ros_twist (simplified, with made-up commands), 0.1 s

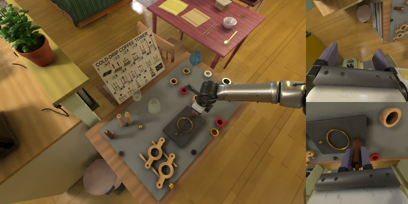R 464 -315 133, 0 0 -100, 57 -82 0, 23. L 331 498 570, 0 0 -100, 0 -100 0, 94. Base. Head -15 63. Camera 221 -16 838, 43 -11 -89, -25 -97 0

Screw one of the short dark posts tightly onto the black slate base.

right_twist: {linear: {x: 0.007, y: -0.001, z: -0.024}, angular: {x: 0.00, y: 0.00, z: 0.00}}
right_gripper: {position: 0.015}
left_twist: {linear: {x: 0.000, y: 0.000, z: 0.000}, angular: {x: 0.00, y: 0.00, z: 0.00}}
left_gripper: {position: 0.094}
cmd_vel: {linear: {x: 0.000, y: 0.000}, angular: {z: 0.00}}
head: {pan: 0.00, tilt: 0.00}
